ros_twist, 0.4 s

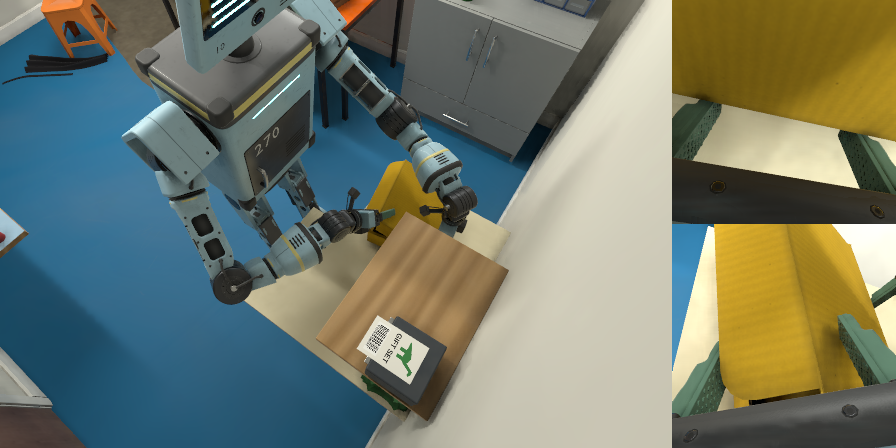R 371 81 887, 23 81 -54, 81 15 57, 84. L 570 162 817, 1 -2 -100, -19 98 -2, 96. Base. Camera 639 -453 1936, -30 35 -89, 80 59 -3

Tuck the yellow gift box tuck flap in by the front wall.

right_twist: {linear: {x: 0.046, y: 0.009, z: -0.017}, angular: {x: 0.01, y: 0.00, z: 0.00}}
right_gripper: {position: 0.080}
left_twist: {linear: {x: 0.000, y: 0.000, z: 0.000}, angular: {x: 0.00, y: 0.00, z: 0.00}}
left_gripper: {position: 0.096}
cmd_vel: {linear: {x: 0.000, y: 0.000}, angular: {z: 0.000}}
